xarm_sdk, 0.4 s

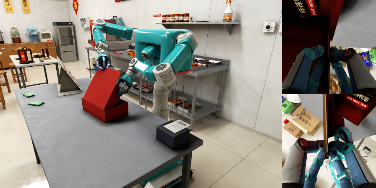R 443 -47 269, 28 78 -57, -94 33 -1, 3, tips 0 -13 121, 7 0 123, 0 4 124, -12 0 122. L 435 126 151, 69 15 -71, -65 56 -52, 2, tips 0 7 123, 8 0 122, 0 -8 123, -7 0 123. Base. Camera 913 1084 547, -52 -78 -35, -83 56 -1
right.set_servo_cartesian([442.6, -47.3, 269.5, -179.0, 55.5, -108.2])
right.set_gripper_position(22)
right.move_thumb(0.0, -12.8, 120.9)
right.move_index(6.9, 0.0, 123.3)
right.move_middle(0.0, 3.8, 123.9)
right.move_ring(-11.9, 0.0, 121.6)
left.set_servo_cartesian([435.3, 125.9, 151.4, -143.9, 28.6, -111.5])
left.set_gripper_position(11)
left.move_thumb(0.0, 7.2, 123.0)
left.move_index(8.1, 0.0, 122.4)
left.move_middle(0.0, -7.8, 123.5)
left.move_ring(-7.0, 0.0, 123.5)
base.move(0.0, 0.0, 0.0)

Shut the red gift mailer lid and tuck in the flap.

right.set_servo_cartesian([442.5, -47.8, 269.3, -179.0, 55.5, -108.3])
right.set_gripper_position(0)
right.move_thumb(0.0, -6.4, 117.4)
right.move_index(-9.0, 0.0, 112.5)
right.move_middle(0.0, -14.4, 111.8)
right.move_ring(-0.3, 0.0, 114.7)
left.set_servo_cartesian([435.5, 125.8, 151.3, -143.9, 28.6, -111.4])
left.set_gripper_position(45)
left.move_thumb(0.0, 10.5, 123.4)
left.move_index(11.4, 0.0, 122.7)
left.move_middle(0.0, -11.3, 123.9)
left.move_ring(-10.4, 0.0, 123.8)
